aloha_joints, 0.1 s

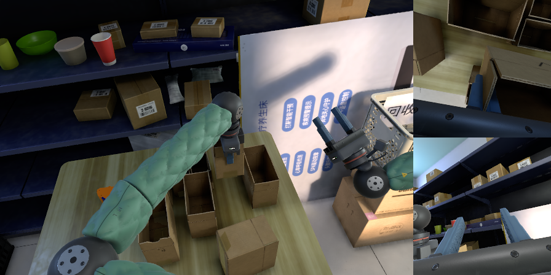R joints 98 8 -111 111 -40 -80 123, 692 299 427, 65 55 52, 64 -77 1, 62. L joints 114 81 -111 110 94 -91 -46, 648 573 277, 0 0 -100, 96 27 0, 2. Torso joints 647. Camera 25 492 979, 70 17 -69, 15 -99 -9
[1.987, 1.420, -1.939, 1.927, 1.638, -1.583, -0.798, 0.01, 1.709, 0.137, -1.941, 1.944, -0.703, -1.392, 2.148, 0.56, 0.647]

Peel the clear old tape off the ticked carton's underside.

[2.027, 1.394, -1.889, 1.917, 1.686, -1.661, -0.737, 0.00, 1.716, 0.133, -1.943, 1.939, -0.701, -1.396, 2.157, 0.56, 0.646]
